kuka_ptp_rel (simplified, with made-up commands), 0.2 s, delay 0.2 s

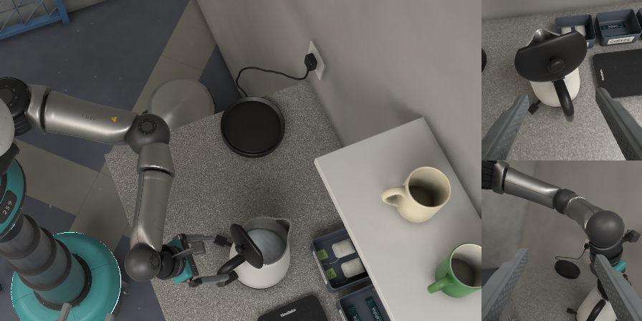R joints 33 47 -4 100 -43 88 -67, 353 -139 1355, -12 99 -8, 97 13 22, 80. L joints 88 17 -88 90 -129 108 110, 519 88 1207, 47 44 -76, 69 -73 0, 80. Torso joints 441. Camera 671 -238 2689, -12 35 -93, 92 38 3

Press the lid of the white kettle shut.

R: PTP_REL {A1 -0.02, A2 0.00, A3 0.02, A4 -0.07, A5 0.01, A6 0.05, A7 -0.06}
L: PTP_REL {A1 0.77, A2 -0.47, A3 -1.62, A4 -0.51, A5 -0.21, A6 -0.04, A7 1.15}
